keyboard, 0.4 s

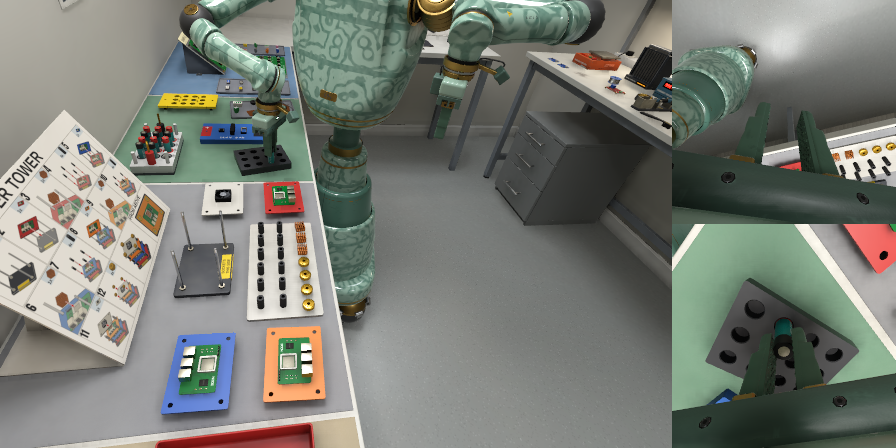R -144 564 966, 0 100 1, -37 1 -93, 17. L 269 363 767, 0 100 0, -36 0 -93, 28. Base. Camera 1488, 6 65 76, 100 -9 0

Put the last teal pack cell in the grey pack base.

R> a31 r62 s2 e1 x8
